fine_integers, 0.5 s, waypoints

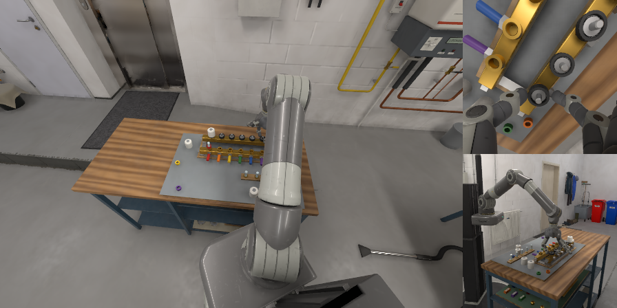R 636 -332 101, 1 0 -100, 100 5 1, 39, tips 0 -32 176, 30 123 158, 0 30 178, -30 122 160. Base. Head -22 51. Camera 11 128 862, 59 -24 -77, -38 -92 0
63575,-33152,10081,21587,22755,88,3858,0,-3191,17570,3034,12317,15844,0,2997,17825,-3035,12162,15975,0,0,0,-3902,8857

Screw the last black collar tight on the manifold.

63530,-33148,10033,22269,22079,67,1531,0,-2336,17333,3034,11855,16210,0,1552,17410,-3034,11829,16219,16,-2,0,-3897,8857
